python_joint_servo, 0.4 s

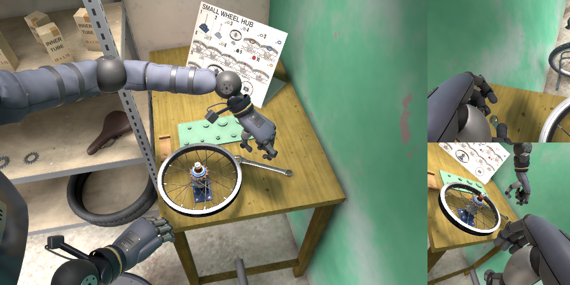R joints 19 26 -60 138 7 -75 30, 343 32 193, 18 18 -97, 69 68 26, 40, tips 15 20 124, 21 75 125, 4 74 126, -12 75 122, -27 77 109. L joints 57 42 -60 65 92 -53 -36, 647 252 143, -2 -10 -99, -70 71 -6, 20, tips 16 -22 107, 17 -71 108, 6 -43 75, -10 -40 66, -22 -40 59. Torso joints 777. Base. Camera 475 -289 897, 6 63 -77, 98 -17 -6
right.servo_j([0.334, 0.451, -1.055, 2.411, 0.131, -1.311, 0.522])
right.gripper.move(0.040)
right.move_thumb(0.015, 0.020, 0.124)
right.move_index(0.021, 0.075, 0.125)
right.move_middle(0.004, 0.074, 0.126)
right.move_ring(-0.012, 0.075, 0.122)
right.move_little(-0.027, 0.077, 0.109)
left.servo_j([0.987, 0.735, -1.052, 1.143, 1.611, -0.918, -0.632])
left.gripper.move(0.020)
left.move_thumb(0.016, -0.022, 0.107)
left.move_index(0.017, -0.071, 0.108)
left.move_middle(0.006, -0.043, 0.075)
left.move_ring(-0.010, -0.040, 0.066)
left.move_little(-0.022, -0.040, 0.059)
torso.move(0.777)
base.move(0.000, 0.000, 0.000)

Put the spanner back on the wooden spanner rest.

right.servo_j([0.332, 0.452, -1.055, 2.409, 0.129, -1.308, 0.522])
right.move_thumb(0.015, 0.019, 0.124)
right.move_middle(0.004, 0.074, 0.125)
right.move_ring(-0.012, 0.074, 0.121)
left.servo_j([0.997, 0.715, -1.104, 1.117, 1.489, -0.779, -0.289])
left.move_index(0.016, -0.071, 0.108)
torso.move(0.778)
